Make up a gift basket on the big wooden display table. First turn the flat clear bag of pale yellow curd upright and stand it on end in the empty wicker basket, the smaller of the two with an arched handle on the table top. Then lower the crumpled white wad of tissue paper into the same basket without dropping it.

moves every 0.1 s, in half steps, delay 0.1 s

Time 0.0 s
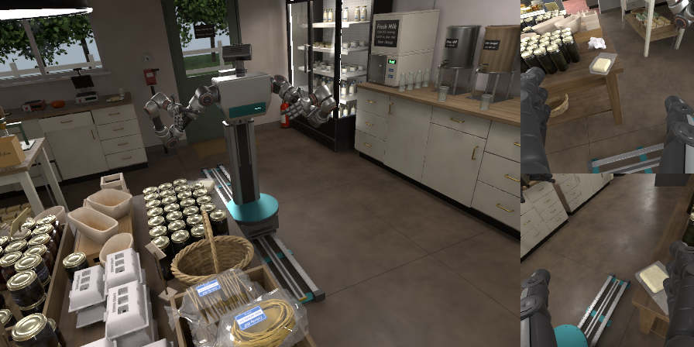C526 R390623690580538453445513418126t500425645i523574647m500574647r477574647e333674755 L525624682409535476483522596126t500576645i523426647m500426647r477426647e579657760

hold
Rt500498499i500503499m500503499r500503499
Rt500490494i500510495m500510495r500510495
Rt500481487i500520489m500520489r500520489
Rt500477482i500524484m500524484r500524484
Rt500481484i500519486m500519486r500519486
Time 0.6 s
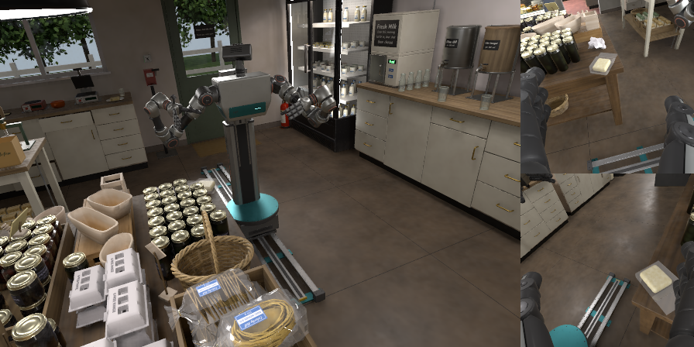C526 R390623690580538453445513418126t500413638i523588640m500588640r477588640e333674755 L525624682409535476483522596126t500576645i523426647m500426647r477426647e579657760

hold
hold
hold
R500500498t500499499i500499500m500499500r500499500
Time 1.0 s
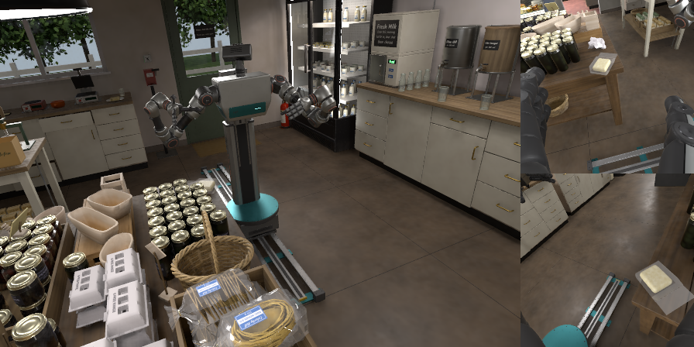C526 R390623690580538453445513418126t500399625i523601629m500601629r477601629e333674755 L525624682409535476483522596126t500576645i523426647m500426647r477426647e579657760

R500506492500498502500t500505505i500493504m500493504r500493504
R500514482501494506500t500510510i500488508m500488508r500488508
R499526463501488515500t500510509i500487508m500487508r500487508
R500538447502484519500t500512510i500488508m500488508r500488508
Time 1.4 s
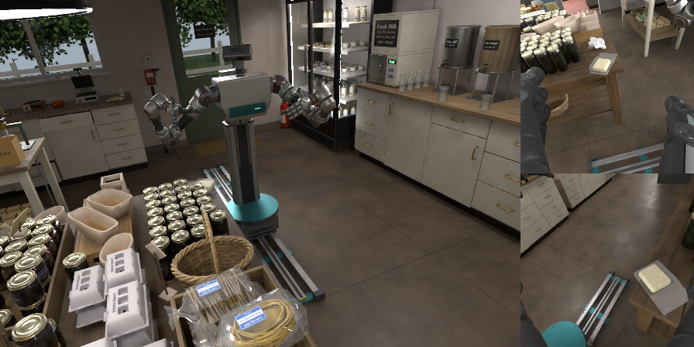C526 R390625687580541456447511416126t500404631i523592635m500592635r477592635e333673754 L525624682409535476483522596126t500576645i523426647m500426647r477426647e579657760

R501546435504482523500t500512508i500493504m500493504r500493504
R500550429503480525500t500506504i500495503m500495503r500495503
R500552427503480525500t500503502i500500501m500500501r500500501
R500554427503480527500t500506503i500498501m500498501r500498501
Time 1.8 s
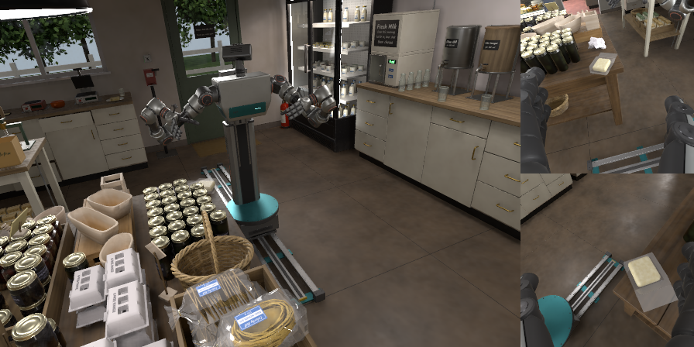C526 R390636672577556469460506409126t500414638i523583641m500583641r477583641e328665746 L525624682409535476483522596126t500576645i523426647m500426647r477426647e579657760

R500558427503480527500t500501501i500499501m500499501r500499501
R502560425501482525500t500503502i500497502m500497502r500497502
R502562427502484523500t500512505i500493503m500493503r500493503
R502566429502486521500t500502501i500498501m500498501r500498501
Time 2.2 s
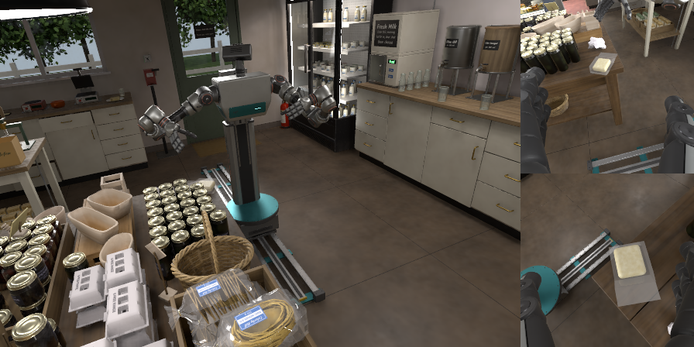C526 R390650656569570483474502403126t500417640i523581643m500581643r477581643e324652734 L525624682409535476483522596126t500576645i523426647m500426647r477426647e579657760

R500564437501488516500t500498499i500501499m500501499r500501499
R498558447500492512500t500495498i500503499m500503499r500503499
R499542463498496508500
R500526478499498504500
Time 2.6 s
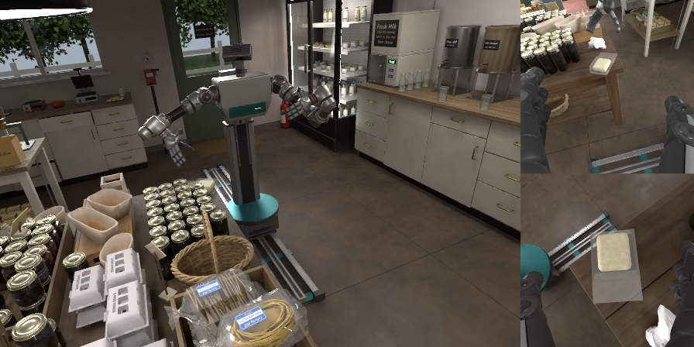C526 R390664643562578490482501402126t500418641i523581643m500581643r477581643e324643724 L525625682409535476483522596126t500576645i523426647m500426647r477426647e579657760

R502512490500498502500
hold
hold
hold
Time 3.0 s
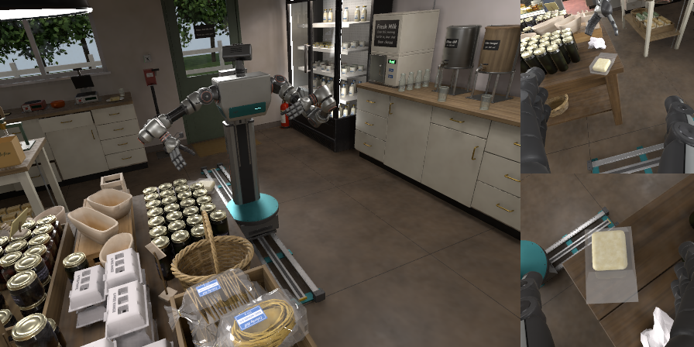C526 R390666641561579490484500401126t500417641i523581643m500581643r477581643e326643721 L525624682409535476483522596126t500576645i523426647m500426647r477426647e579657760

R506510499
R517526497
R534548492
R547566491
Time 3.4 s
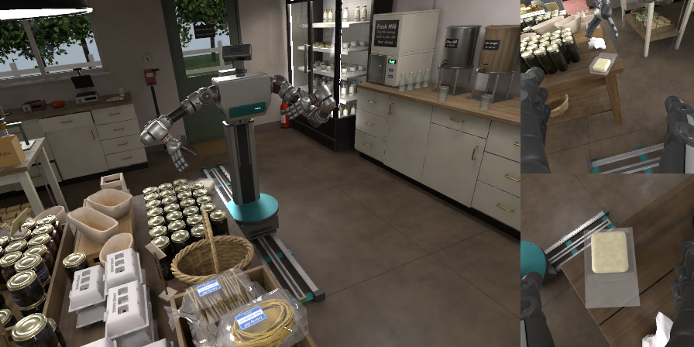C526 R393670641561579490484500401126t500417641i523581643m500581643r477581643e327645721 L525624682409535476483522596126t500576645i523426647m500426647r477426647e579657760

R551576492498502500500
R549578491
R540568494
R529554496
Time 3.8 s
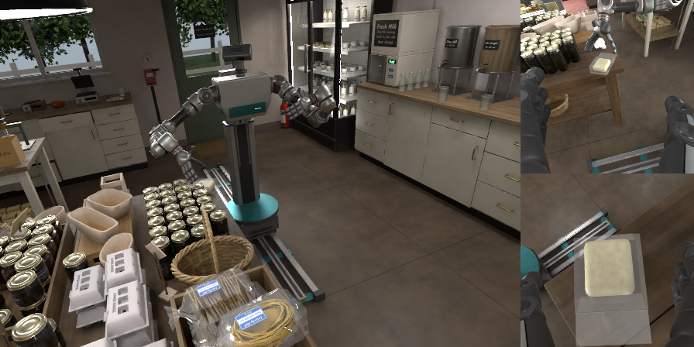C526 R404687639561579489483500401126t500417641i523581643m500581643r477581643e333654719 L525624682409535476483522596126t500576645i523426647m500426647r477426647e579657760

R523548496
R519546498
R515540497
R511530498
